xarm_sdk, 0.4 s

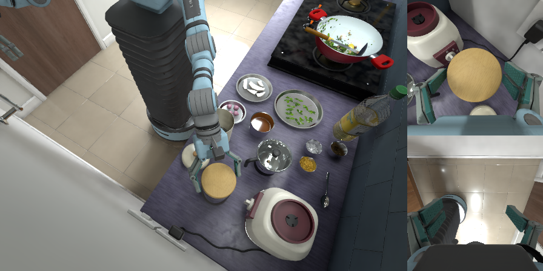R 520 -388 156, 0 0 -100, 0 -100 0, 120. L 558 627 170, 44 47 -76, 73 -68 1, 110. Camera 691 658 715, -39 -23 -89, -50 87 0
right.set_servo_cartesian([520.2, -387.8, 155.7, -180.0, 0.0, 0.0])
right.set_gripper_position(850)
left.set_servo_cartesian([558.1, 627.4, 170.4, 179.6, -40.2, 47.4])
left.set_gripper_position(780)

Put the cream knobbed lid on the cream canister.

right.set_servo_cartesian([521.0, -387.4, 155.8, -180.0, 0.0, 0.0])
left.set_servo_cartesian([557.3, 626.2, 192.6, 179.9, -40.1, 47.2])
left.set_gripper_position(794)
